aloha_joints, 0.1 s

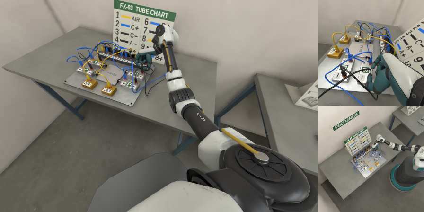R joints 63 16 72 53 -101 -9, 651 -211 72, -23 41 -88, 86 50 1, 12, tips 18 28 107, 18 67 107, 7 43 71, -10 41 64, -22 40 58. Torso joints 207. Base. Head -27 48. Camera 143 -39 486, 46 -30 -84, -44 -89 8
[1.098, 0.271, 1.251, 0.930, -1.755, -0.164, 0.13, 0.018, 0.028, 0.107, 0.018, 0.067, 0.107, 0.007, 0.043, 0.071, -0.010, 0.041, 0.064, -0.022, 0.040, 0.058, 0.207, 0.000, 0.000, 0.000, -0.469, 0.838]

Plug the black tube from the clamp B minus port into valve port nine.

[1.164, 0.293, 1.197, 0.932, -1.778, -0.189, 0.11, 0.017, 0.028, 0.106, 0.018, 0.066, 0.107, 0.006, 0.043, 0.074, -0.009, 0.041, 0.065, -0.021, 0.040, 0.059, 0.208, 0.000, 0.000, 0.000, -0.469, 0.838]
